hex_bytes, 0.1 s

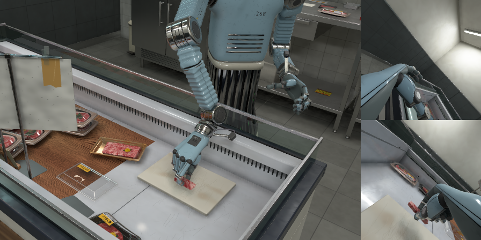R 60 787 958, -8 100 -2, -56 -6 -83, 0, tips 18 74 126, 16 105 128, 6 64 80, -9 63 63, -21 61 55. L 395 553 1162, -86 3 -51, -51 -2 86, 108, tips 16 -23 126, 25 -155 127, 7 -155 127, -11 -156 122, -28 -156 103. Camera 865, 3 50 86, 100 -6 0

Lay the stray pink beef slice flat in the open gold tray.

6DE7FA8078127F08ABFFF8008008008008008008008008008008008008008008008008008017FF800800000800800800800800800800800800800800800800800800
